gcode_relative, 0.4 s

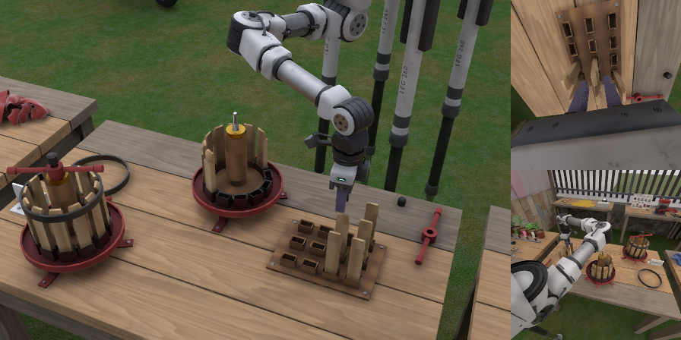R 609 393 189, 0 0 -100, -84 -54 0, 28. Base. Camera 1329 1016 1016, -48 -62 -62, -79 61 -1

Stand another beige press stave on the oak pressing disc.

G91 G1 X-0.1 Y4.7 Z-37.0 A-0.2 B0.0 C-2.0 S27.8
